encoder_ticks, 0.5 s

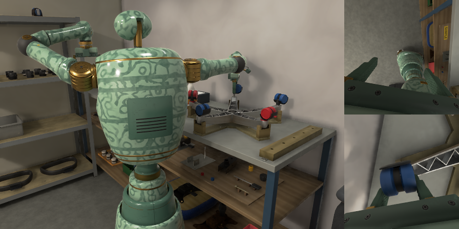R joints 103 78 -93 54 -128 112 -114, 422 -684 142, -1 -1 -100, -81 59 0, 53. L joints 135 51 -96 113 164 -126 106, 402 224 323, 0 0 -100, -3 -100 0, 110. Torso joints 298. Base. Camera -1077 185 495, 92 -27 -29, -28 -96 -2
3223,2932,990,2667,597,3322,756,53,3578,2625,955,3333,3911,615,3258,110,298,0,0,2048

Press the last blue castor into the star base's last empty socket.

3185,2932,996,2667,632,3278,778,43,3578,2625,955,3333,3911,615,3258,110,298,0,0,2048
